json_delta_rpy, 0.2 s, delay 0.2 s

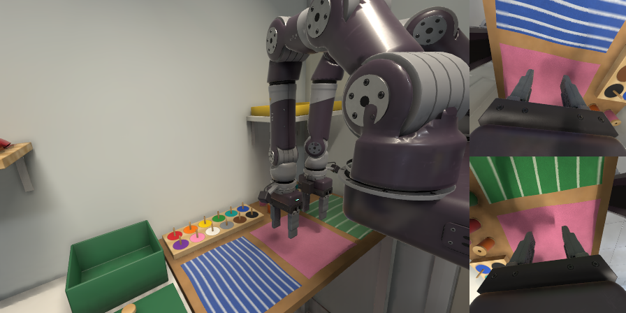R 349 -41 872, 0 0 -100, -100 -1 0, 55. L 344 104 872, -1 0 -100, 100 0 -1, 55. Base. Camera -58 519 1246, 81 -52 -25, -55 -83 -7

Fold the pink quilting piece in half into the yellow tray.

{"right": {"position": {"x": 0.5, "y": 1.0, "z": -16.3}, "rotation": {"roll": -0.1, "pitch": 0.1, "yaw": -0.3}}, "left": {"position": {"x": 1.3, "y": -1.4, "z": -16.1}, "rotation": {"roll": 0.1, "pitch": -0.1, "yaw": -0.3}}}
